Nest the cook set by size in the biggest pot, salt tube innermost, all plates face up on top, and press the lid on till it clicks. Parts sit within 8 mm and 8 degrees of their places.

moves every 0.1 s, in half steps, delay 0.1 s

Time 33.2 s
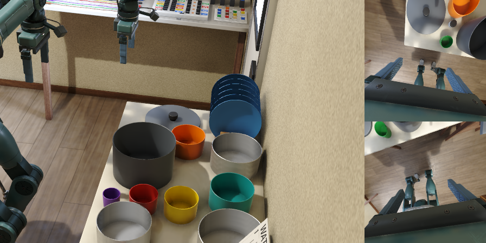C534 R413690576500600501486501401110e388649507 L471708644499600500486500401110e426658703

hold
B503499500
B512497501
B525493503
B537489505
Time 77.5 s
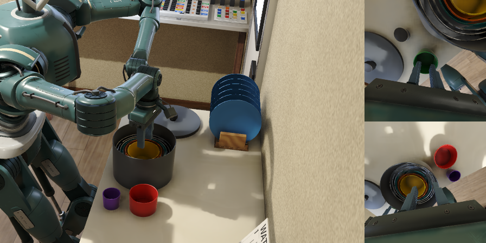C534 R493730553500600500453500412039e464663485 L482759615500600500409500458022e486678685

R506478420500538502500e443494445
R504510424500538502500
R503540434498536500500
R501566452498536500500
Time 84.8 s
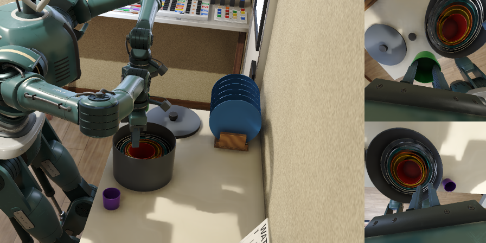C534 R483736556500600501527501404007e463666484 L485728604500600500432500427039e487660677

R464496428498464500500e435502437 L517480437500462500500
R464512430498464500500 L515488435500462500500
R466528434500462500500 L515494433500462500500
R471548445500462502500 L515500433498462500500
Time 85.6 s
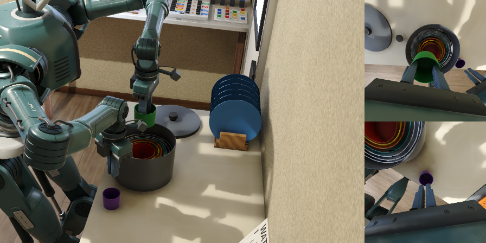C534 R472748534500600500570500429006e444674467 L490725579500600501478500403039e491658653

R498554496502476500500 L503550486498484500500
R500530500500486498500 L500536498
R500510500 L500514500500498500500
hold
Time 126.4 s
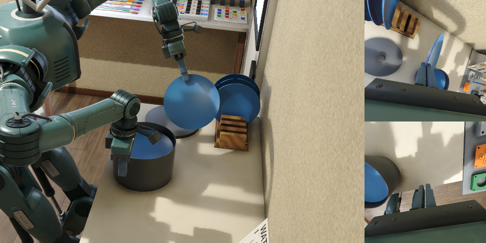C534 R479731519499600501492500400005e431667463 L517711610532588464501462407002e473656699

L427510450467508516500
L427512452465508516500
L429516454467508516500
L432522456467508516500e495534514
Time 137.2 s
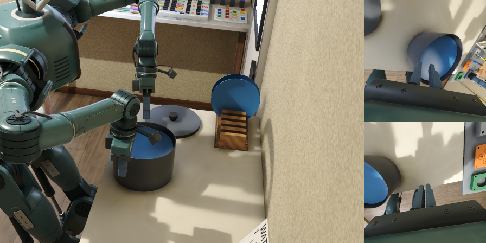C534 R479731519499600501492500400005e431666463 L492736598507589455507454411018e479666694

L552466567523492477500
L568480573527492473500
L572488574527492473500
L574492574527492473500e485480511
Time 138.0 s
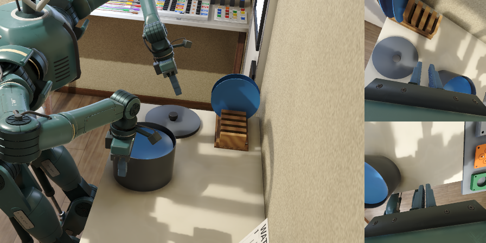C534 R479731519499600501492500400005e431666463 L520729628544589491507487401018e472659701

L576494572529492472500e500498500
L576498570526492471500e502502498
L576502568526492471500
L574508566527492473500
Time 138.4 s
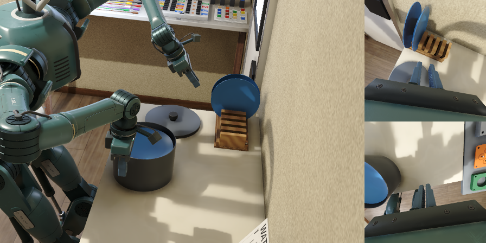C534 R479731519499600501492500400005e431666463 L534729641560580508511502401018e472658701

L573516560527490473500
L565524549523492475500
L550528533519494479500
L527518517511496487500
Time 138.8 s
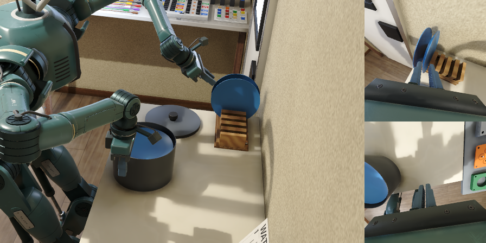C534 R479731519499600501492500400005e431666463 L549733653573563526519518404018e477663697

L508508504
L500500500
hold
L502502502
L512510503
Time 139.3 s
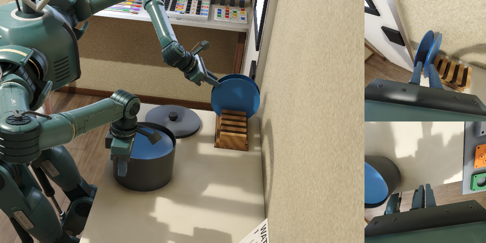C534 R479731519499600501492500400005e431666463 L550734654574561528520520404018e477664696

L524520507502500500500
L526524509
L522520509502500500482
L514510505500500500500
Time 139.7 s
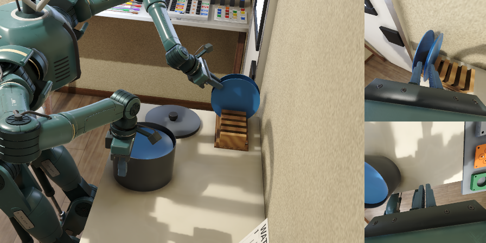C534 R479731519499600501492500400005e431666463 L554738655574561529520521404018e479666694

L506506502
L502500504
L502494506
L502476506
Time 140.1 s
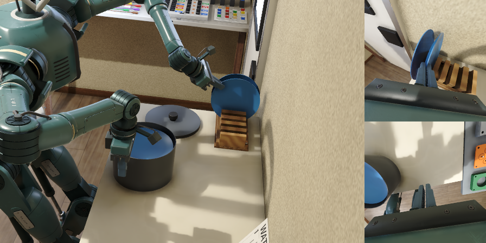C534 R479731519499600501492501400005e431666463 L556739655574561529520521404002e480667693

L502452504
L500414502
L492392496496502496500e471448520
L477402479484506505500
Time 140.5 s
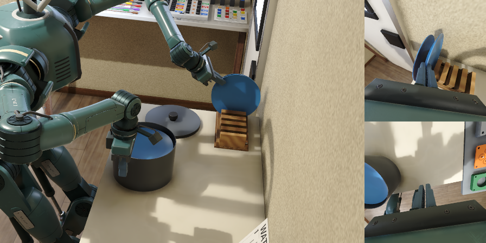C534 R479731519499600501492500400005e431666463 L556728656574561529520522405002e476660696

L462430460475510515500
L449452447471510520500
L441466439469510520500
L437480435469512520500
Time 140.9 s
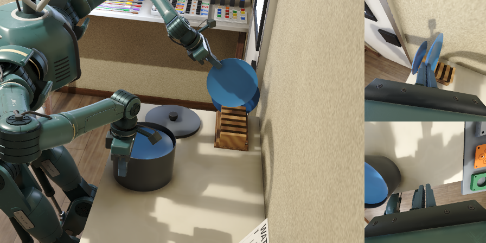C534 R479731519499600501492500400005e431666463 L548714647568572513513506401001e470654701

L434488433469512520500
L432494433469512520500
L432496431467512520500e489500511
L430500432467512520500
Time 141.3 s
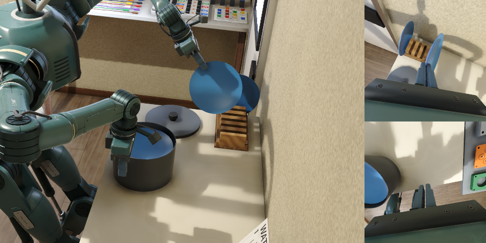C534 R479731519499600501492500400005e431666463 L534712633557582490505485401001e467655704

L430502432467510520500
L430506434469512522500
L432504433469512520500
L430504434469512520500
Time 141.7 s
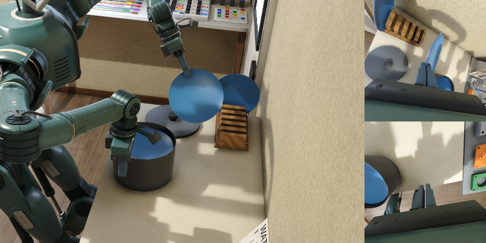C534 R479731519499600501492500400005e431666463 L521712621544584470501465406001e466656705

L430506432467512520500
L430508432467512522500e506516500
L430510434467512522500e508516498
L431516436469512520500
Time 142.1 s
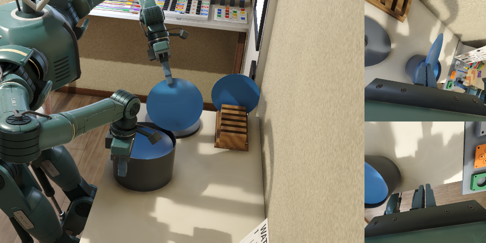C534 R479731519499600501492500400005e431666463 L505713605527579445501443418001e467660706

L433526439469512520500
L443542449467512520500
L458556460469510520500
L477568479481508513500
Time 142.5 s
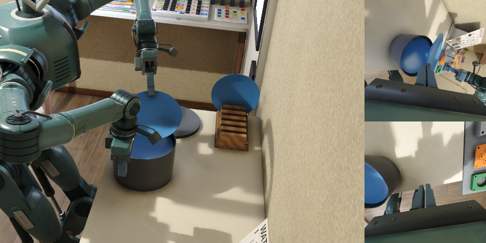C534 R479731519499600501492500400005e431666463 L492720593511567426504426433001e470670705

L492568492492504504500e512534491
L498544500
hold
L500500502
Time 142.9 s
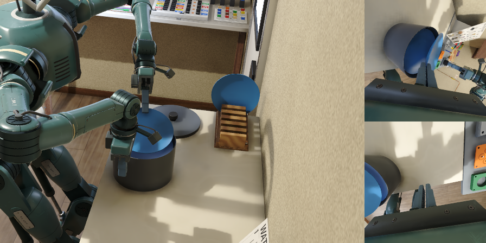C534 R479731519499600501492500400005e431666463 L490731591507563422505422438001e472675704

hold
L500502500498500500500
L502514500494500500500
L502528502490500499500
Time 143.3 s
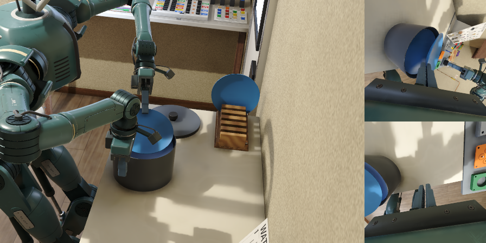C534 R479731519499600501492500400005e431666463 L490732591507562422505422438001e472675704

L502536504488500499500
L500538502488500499500
L500538502488500499500
L500534502490498499500
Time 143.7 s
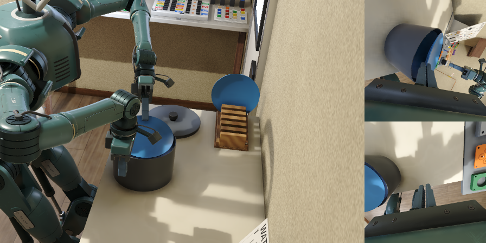C534 R479731519499600501492500400005e431666463 L490740592507555417504416445001e471682706

L500524502494498500500
L498514498500500502510
L498504496512502501500
L500500496526502503514
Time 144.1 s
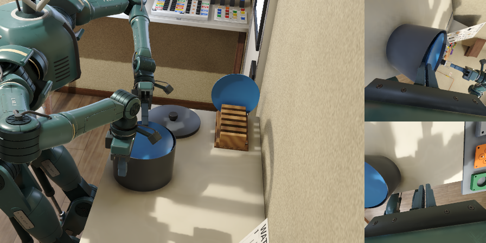C534 R479731519499600501492500400005e431666463 L490743591507555417505416445011e471683705

L500502498536500504500
L500504502538498504500
L500502506538498504500
L501498510538500504500
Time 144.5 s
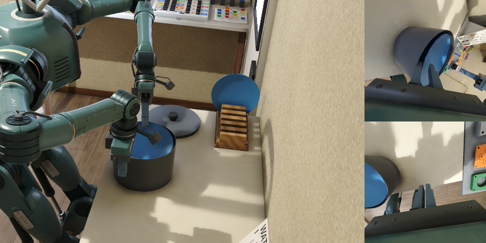C534 R479731519499600501492500400005e431666463 L490743591506572431506431428018e476679700

L499488516536500502500
L499474524532498500500
L504458536522498499500
L515450549514498495500
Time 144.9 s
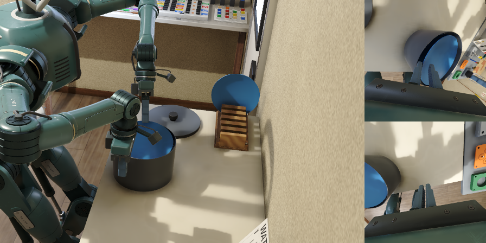C534 R479731519499600501492501400005e431666463 L490738596505587452508451413018e480669694

L535456564515496485500
L554468575523492477500
L568480583529490472500
L574488582529490472500e479476515
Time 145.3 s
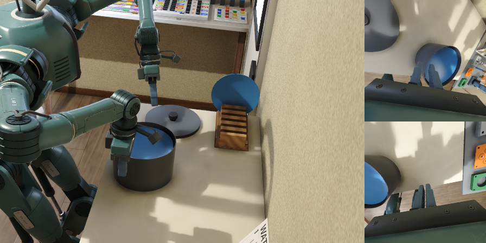C534 R479731519499600501492501400005e431666463 L500731610520592465506464407018e473663701

L577492584529490472500e481480515
L576492582529490472500e483484515
L576492582529492472500
L576494582528492470500
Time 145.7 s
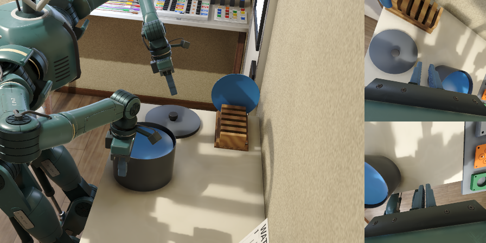C534 R479731519499600501492500400005e431666463 L516730628539591486506482402018e470660704

L577494584528490470500
L574494582529490472500
L576496580529490472500
L576500578527490473500e504500496
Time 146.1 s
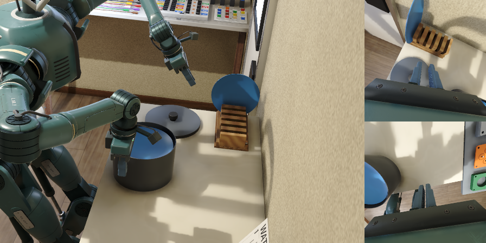C534 R479731519499600501492500400005e431666463 L532729645557582507511500401018e468661705

L576508576527490473500e508506496
L576514570527492473500e515514489
L567526557525492475500
L552528539521494479500
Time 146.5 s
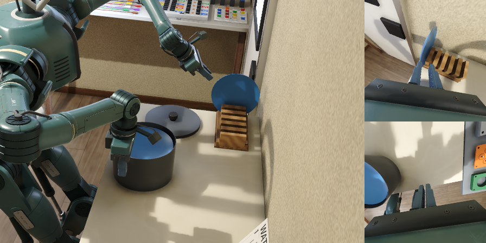C534 R479731519499600501492500400005e431666463 L548732660571566525519516403018e471664703

L529520520511496487500
hold
hold
hold
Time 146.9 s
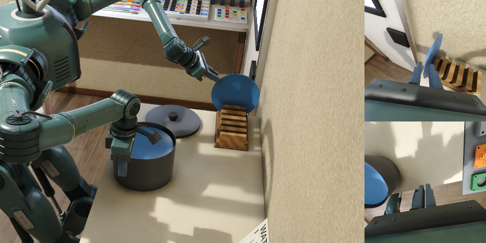C534 R479731519499600501492500400005e431666463 L551734662574561529521520404018e473666701

L500500498
L502502500
L512510505502502500500
L523520511
L527524511
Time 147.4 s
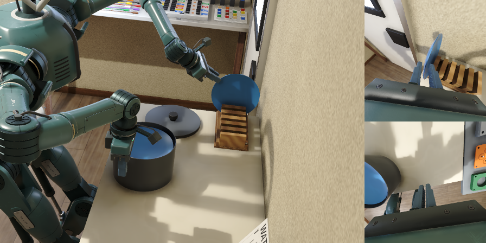C534 R479731519499600501492500400005e431666463 L554736663574561529521521404018e474667701

L522520509500502500482e504518500
L514512505
L506506504
L502500502
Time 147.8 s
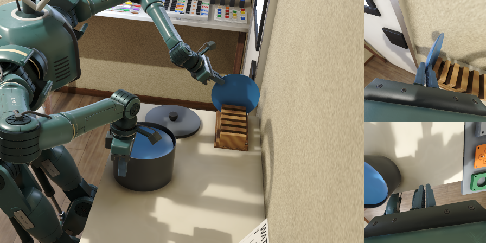C534 R479731519499600501492500400005e431666463 L557739664574561528519521404003e475669700

L502494504
L502476504
L502452502
L498416500
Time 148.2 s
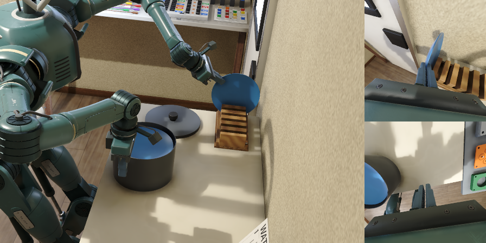C534 R480731519499600501492500400005e431666463 L557736664573562529520522405002e475668700

L494392494494500498500
L477402473484504505500
L461426452475510513500
L449448441471510518500
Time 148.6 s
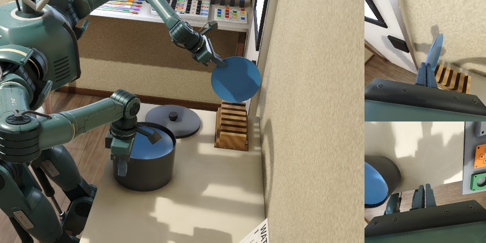C534 R479731519499600501492501400005e431666463 L553718660571567521516514402001e469660705

L440464431469512520500
L434480425469512520500e483486511
L432488423467512520500e486490507
L432494423467512520500
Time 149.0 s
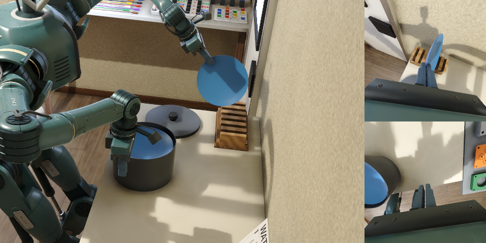C534 R479731519499600501492500400005e431666463 L540712645562579499507493401001e465657707

L432498423467512520500
L430502424469512522500
L430504424469512522500
L430504424469512520500
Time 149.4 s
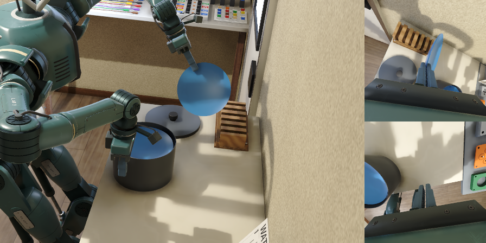C534 R479731519499600501492500400005e431666463 L527712631550584479502474403001e464658708

L430504424467510520500e500504502
L430504424467512520500
L430504424467512520500
L428506424467512522500
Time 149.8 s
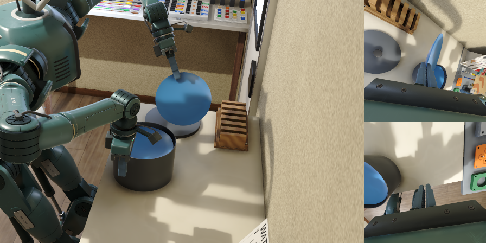C534 R479731519499600501492500400005e431666463 L511713613533582453500450413001e465660708

L428508424467512522500
L430516428469512520500
L434526429469512520500e521526487
L443542441467512520500e518536491
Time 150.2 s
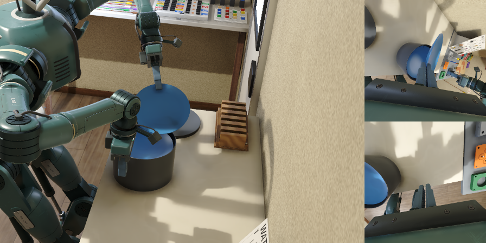C534 R479731519499600501492500400005e431666463 L496716597517572433502432427001e468665706

L456558454469512520500
L473570475481508513500
L489570491
L498544500498500500500
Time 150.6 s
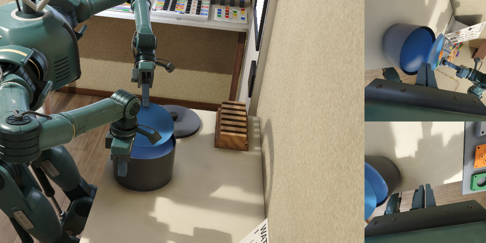C534 R479731519499600501492500400005e431666463 L490729591507563423506422437001e472675705

L500516502
hold
hold
L504514500494500498500
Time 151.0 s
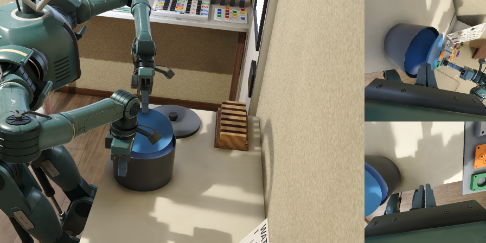C534 R479731519499600501492500400005e431666463 L490731591507563422506422438001e472676705

L506530500488500499500
L504538502486500499500
L502536502486500499500
L500536502486500499500
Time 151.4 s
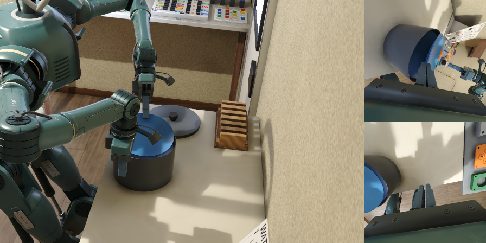C534 R479731519499600501492500400005e431666463 L491738591507556417505417445001e470682706

L500534502488500499500
L498526502492500500500
L498514500498500500510
L498502498512500501500
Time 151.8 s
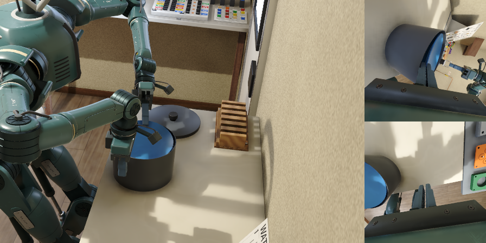C534 R479731519499600501492500400005e431666463 L491743592508550414504414450006e469687706

L500502498528500503512
L500502498536500504500
L500504502538500504500
L500502504540500504500
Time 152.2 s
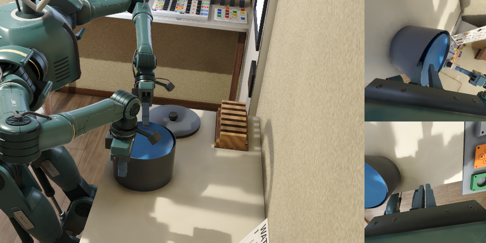C534 R479731519499600501492501400005e431666463 L491743591506566425505425435017e474681702

L501498510540498504500
L499488516536498504500
L499476524530500502500
L502464538520500501500
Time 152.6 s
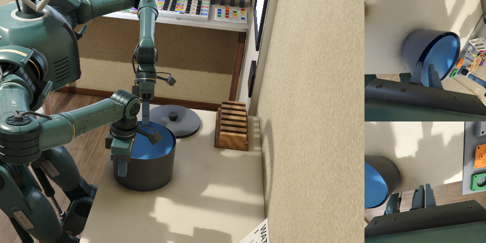C534 R479731519499600501492501400005e431666463 L491742593504583445507445417017e480674695

L509462556514502499539
L522486577516506499500
L537518594524508501500
L547542600530508500500
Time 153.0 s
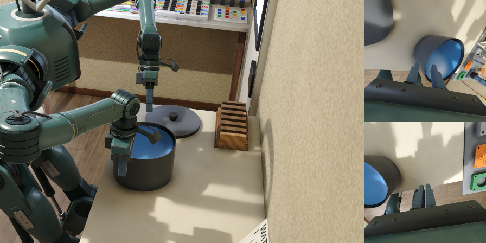C534 R479731519499600501492501400005e431666463 L495738609503591458504458409038e474668701

L549552600530510500500
L549558598532510500500e496506506
L549560600532508500500e502502498
L551558597532508498500
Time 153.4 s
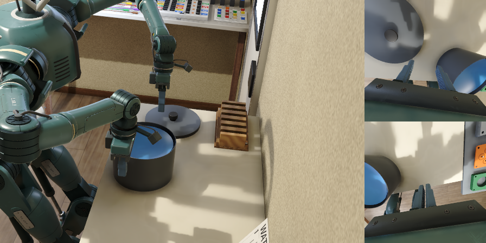C534 R479731519499600501492500400005e431666463 L505750629500598479498479402056e472670703

L549558594530510498500
L540556580526508501500
L529552563522506501500
L518530533514504499500
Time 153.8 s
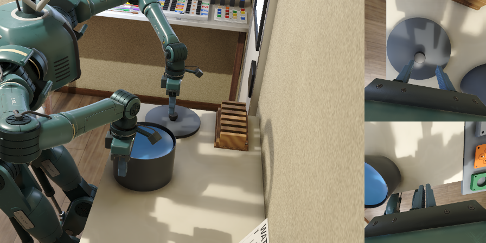C534 R479731519499600501492500400005e431666463 L513761646499600498492498400056e474673702

L507510512
hold
L500500500
L500504498
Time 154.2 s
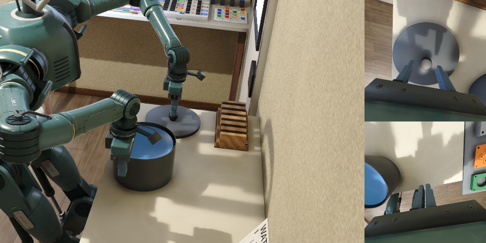C534 R479731519499600501492500400005e431666463 L514763648500600500491500400056e475673701

L498520498
L498536498
L498540498
L500532498500500500464
